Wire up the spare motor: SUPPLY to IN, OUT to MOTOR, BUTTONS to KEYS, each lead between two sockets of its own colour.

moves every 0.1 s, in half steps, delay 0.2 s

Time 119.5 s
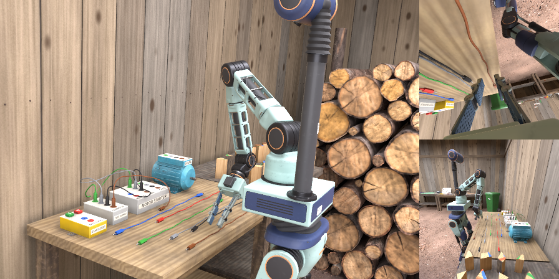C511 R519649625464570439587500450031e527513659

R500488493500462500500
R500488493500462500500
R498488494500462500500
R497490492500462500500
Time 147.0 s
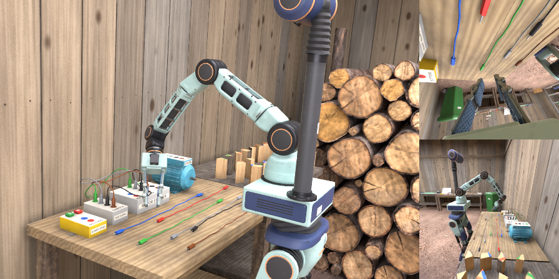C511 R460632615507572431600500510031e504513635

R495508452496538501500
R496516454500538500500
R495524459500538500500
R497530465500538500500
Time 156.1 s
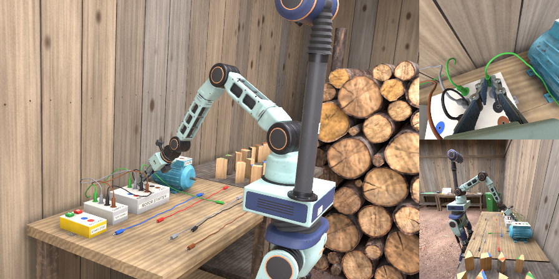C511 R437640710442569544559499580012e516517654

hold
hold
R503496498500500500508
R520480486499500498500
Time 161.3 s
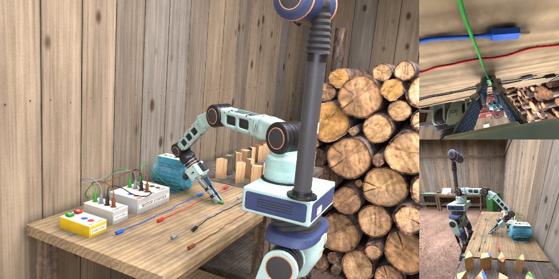C511 R520656708564571472540500592013e516556669

R498408501510506520500
R498404501514508530500
R498406501516510533500
R497410502516510533500
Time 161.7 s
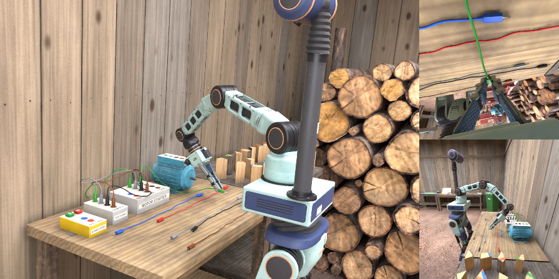C511 R520639709556579475542499591013e519537667

R492412506516510533500
R485416513515512531500
R473420524518512532500
R460434534518510532500
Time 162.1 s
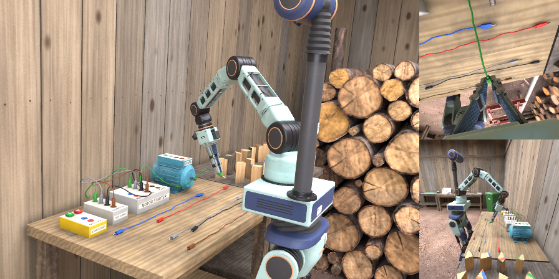C511 R519620709532593483549499587013e532509659

R448448544519510530500
R440462553521510529500
R433472558522510531500
R433480558522510531500
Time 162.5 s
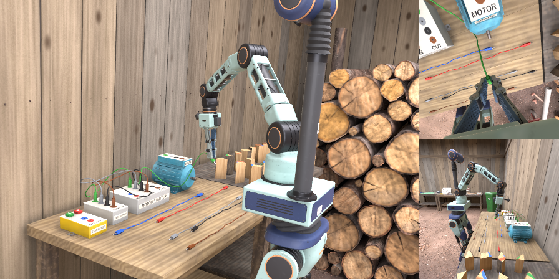C511 R511608716511599493555500583013e541497653

R434482559522510531500
R433480561524510530500
R433480561525512529500
R434482559525512529500
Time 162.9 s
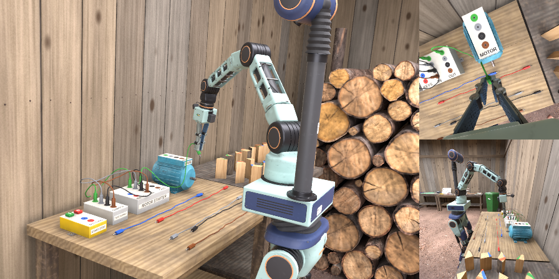C511 R494602730486598511562500578013e544496653

R435484557527510530500
R433488558527508530500
R429492558527506527500
R428502554526504526500
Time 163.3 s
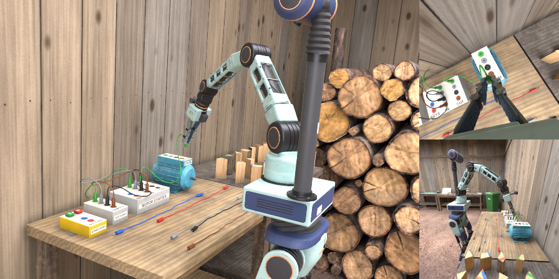C511 R480598743467589531569500573013e544497654

R431514547525502524500
R442526539520502520500
R454534528512500513500
R470536517
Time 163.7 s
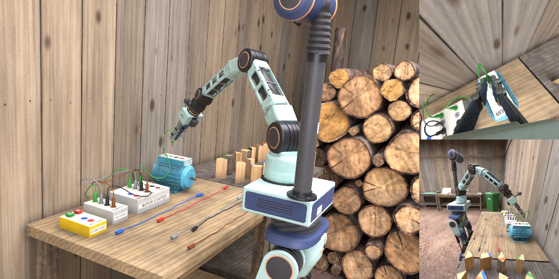C511 R464599755453575547571500571013e543502659

R486532508
R496522501
hold
hold
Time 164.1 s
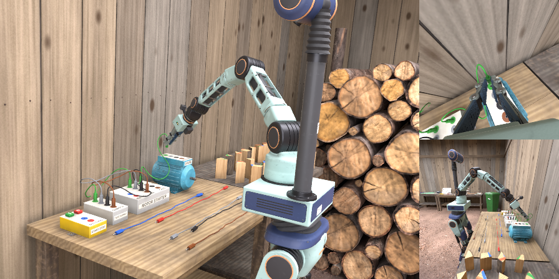C511 R459606758450571549570500571013e541510664

hold
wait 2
R496510498505500504500
R495516496509500509500
R499516498
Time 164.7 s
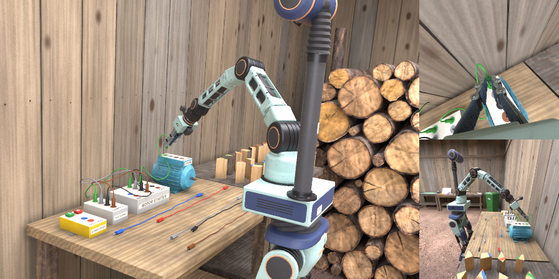C511 R459607758450571549570500571013e541510665

R500512500
R500518500
R500524500
R501526502
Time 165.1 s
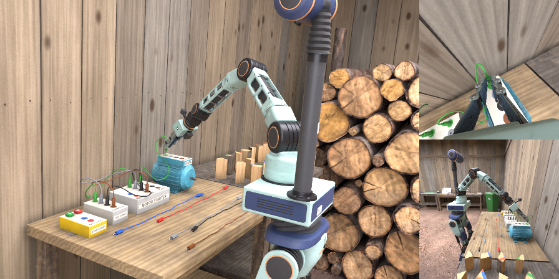C511 R458610757448568552570500571013e543512667

R501530502
R501536502
R500538500
R502538499
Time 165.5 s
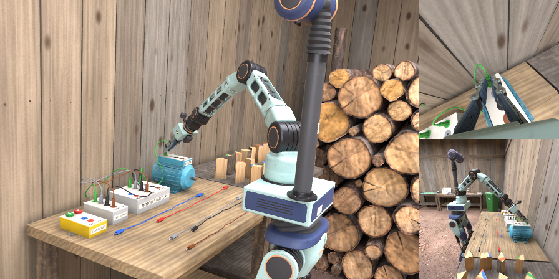C511 R458614757447567552570500571013e543515669

R503530500496500498500
hold
hold
hold
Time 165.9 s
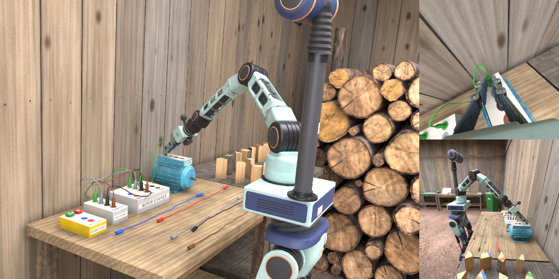C511 R458616757446565553570500571013e544517671

R502518499
R502506499494502495510
R502504499
R501502502499500498500
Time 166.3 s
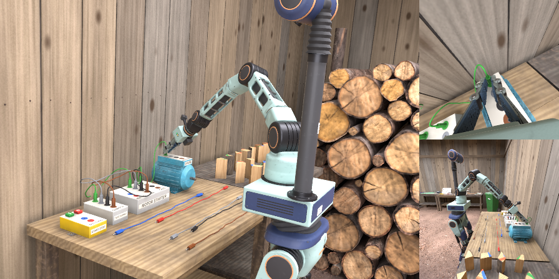C511 R458616757446566553570500571013e545516670

hold
R502496496499500498508
R516480481
R533462460498500497500
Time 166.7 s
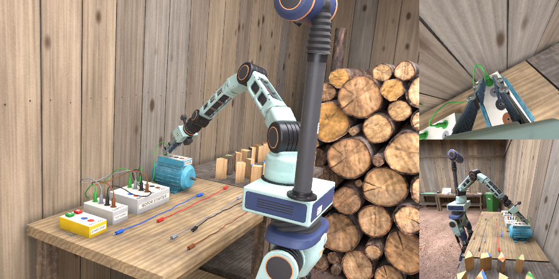C511 R459616757447567552571500571025e544516670

R544458434491500491500
R540470412484500484500
R527494397476502477500
R520514390474506474500
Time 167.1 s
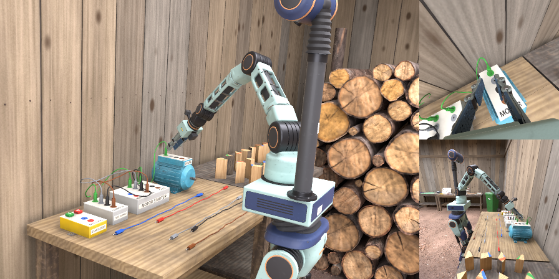C511 R466609746450572549571500571031e546505663

R513522395474514477500
R512522403474522477500
R512520410475526479500
R510518411476526480500
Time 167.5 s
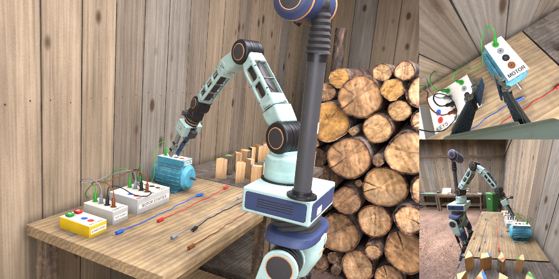C511 R470611724466586538576501566031e536494646

R512520413476526483500
R512520413474526484500
R512522410472528485500
R512520413473528487500
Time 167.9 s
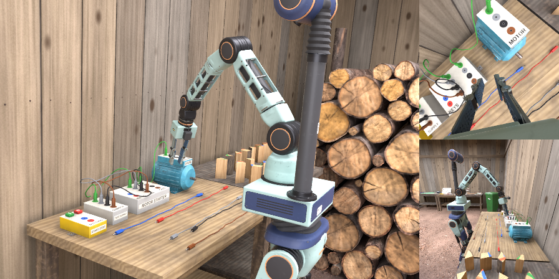C511 R473614707483594528586500552031e524492632

R510520411472526488500
R512518413472526488500
R510518414471526491500
R509518413471526494500
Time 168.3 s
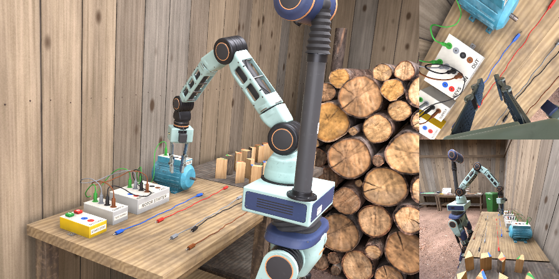C511 R476619686497600508595500530031e519493627

R509518413470526497500
R510518414470526497500
R510518414470526497500
R508516415470524499500
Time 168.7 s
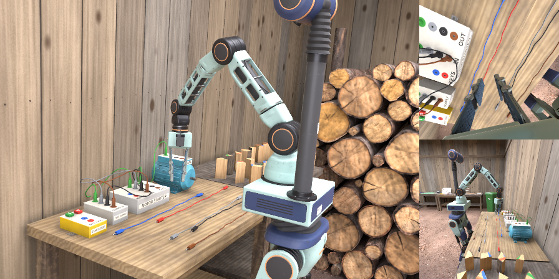C511 R478623667501599488599500510031e518494626

R510516414470526502500
R509516417470526502500
R508516415471526504500
R510518414472526505500
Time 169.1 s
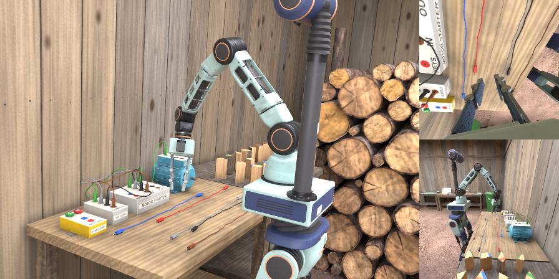C511 R480627648497594466600500490031e519494628

R510516414473526507500
R508518415471526508500
R508526418471526508500
R508536425473526510500
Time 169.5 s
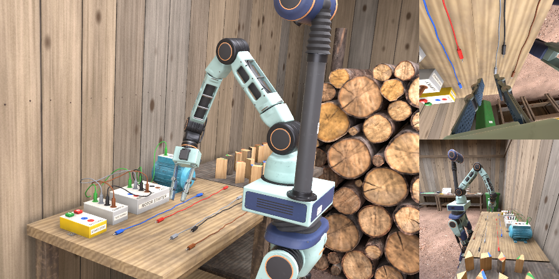C511 R482630629485585449596500471031e521494632

R507550441477522512500e491552563
R504564458479518512500
R501566477486510508500
R501560492492506503500
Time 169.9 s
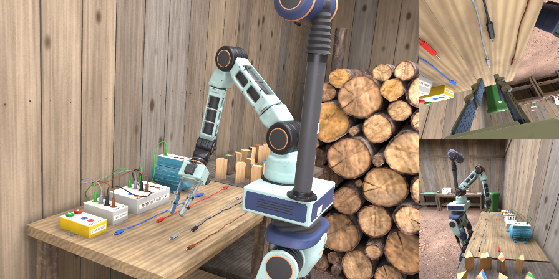C511 R484639614469572438589499455031e521501642

R499546498
R502532499
R500516500
hold
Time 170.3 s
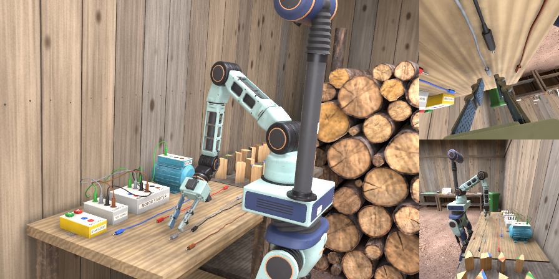C511 R484651611465568436587499451031e518515654

R500500500
hold
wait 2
R502508499503498500492
R502514499506496498500
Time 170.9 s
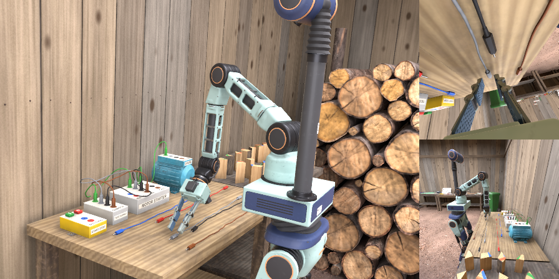C511 R484652611465568436587499451031e517517655

R502520499
R502520499503500500500
R503512500
hold
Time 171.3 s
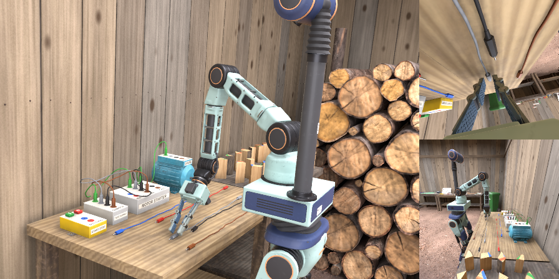C511 R484655611467570437588500453023e516518654

hold
R500502500500500500484
hold
hold
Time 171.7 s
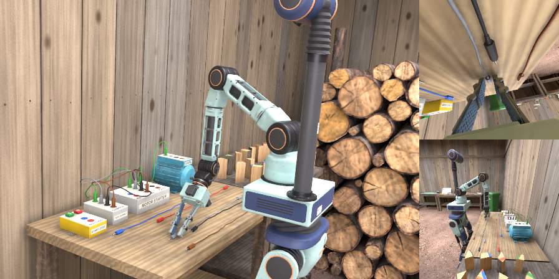C511 R484656611466570438588501452023e516519655

hold
hold
hold
R500496500
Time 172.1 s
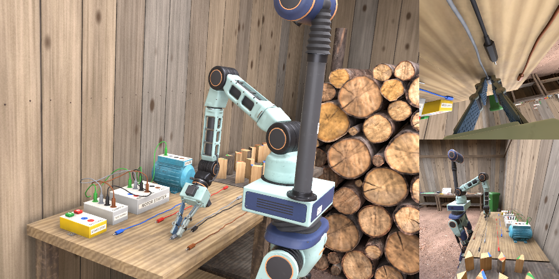C511 R484657611466570438588500452013e516520655

R500468500502498499500
R500438500503496498500
R499424506513488493500
R497424512520478490500
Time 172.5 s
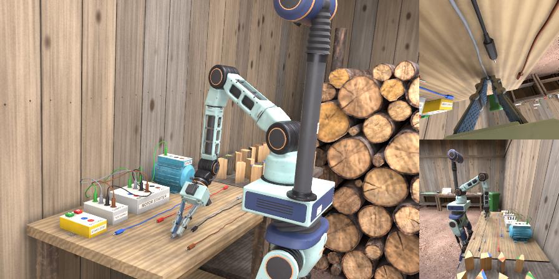C511 R484654611466571438588500453013e517517654

R493434525523474488500
R490448534525472490500
R485462545524472493500
R484472550524472493500
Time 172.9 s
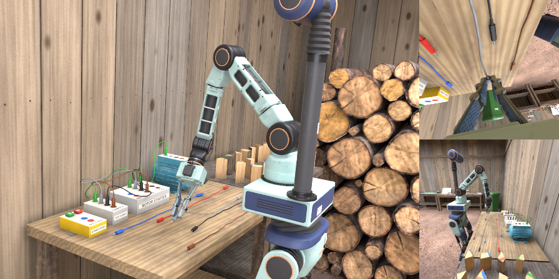C511 R484638615478580444594501465013e520498636

R484480556525472494500
R483486559527472496500
R481492560526472499500
R481494560526472499500
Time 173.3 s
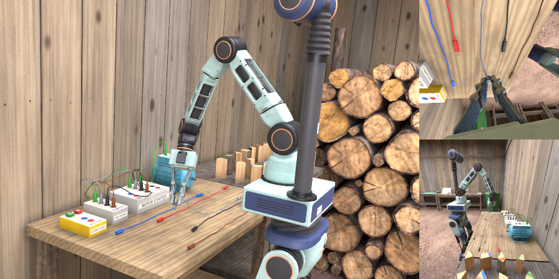C511 R480631626493590457599500486013e519493625

R481494560527472500500
R483492562527472503500
R481492560527472503500
R483492562528472505500
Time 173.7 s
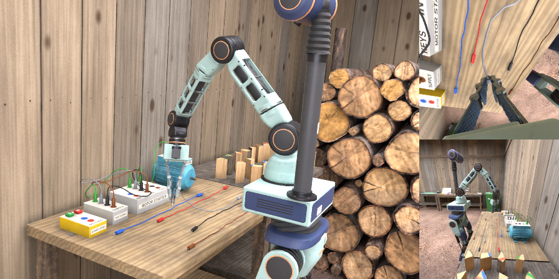C511 R476629639502597475600500507013e516493620

R481492560526472506500
R481490560525474507500
R480492561524474510500
R480492561525472511500
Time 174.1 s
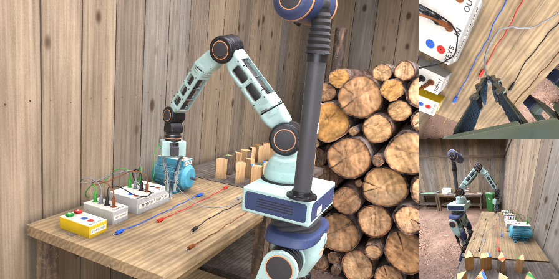C511 R472628653502600495596500529013e515492617

R481490560525472511500
R481490560524472513500
R481490560522474514500
R480490561520474515500
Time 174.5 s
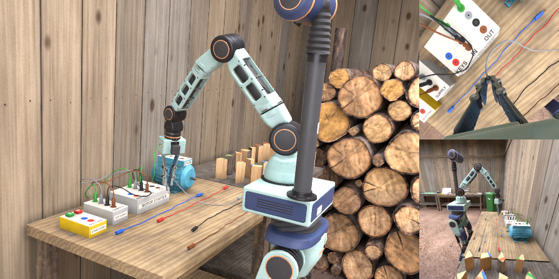C511 R468626666493599512588500548013e517492617

R480490561522472516500
R481490563520472518500
R480490561518472519500
R477492563520474520500
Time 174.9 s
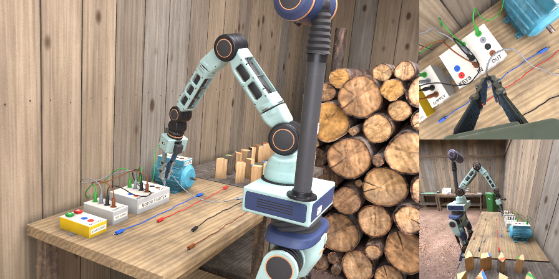C511 R463624679479594525576500566013e520491622

R470496568520480525500
R460500571520486528500
R449508563519494526500
R444518550517498524500
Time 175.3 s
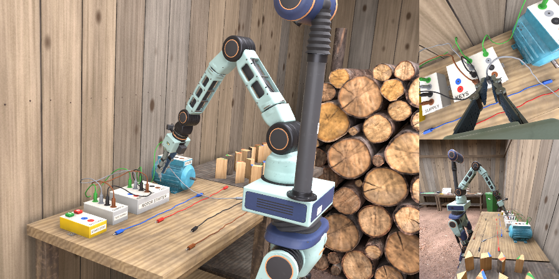C511 R458622693459586532562499579013e528493637

R448530534512500516500
R462536522506500508500
R478534511
R491526501
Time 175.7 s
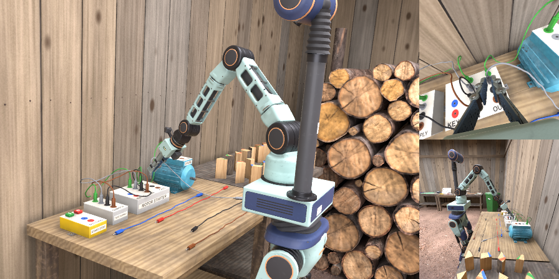C511 R447626704445574540559500581013e527502649

R499514498
hold
hold
hold
